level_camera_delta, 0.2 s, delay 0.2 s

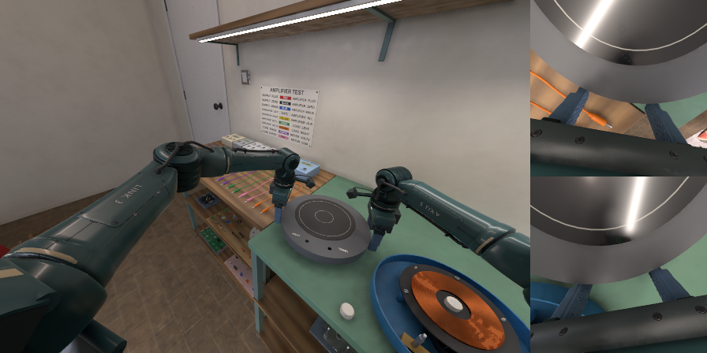R 336 449 384, 2 100 -3, 37 2 93, 80. L 58 439 488, -4 100 1, -32 0 -95, 80. Base. Camera 480, 0 51 86, 100 0 0

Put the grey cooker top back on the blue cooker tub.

R477433482502498502499 L505435469499502496499 B500500500
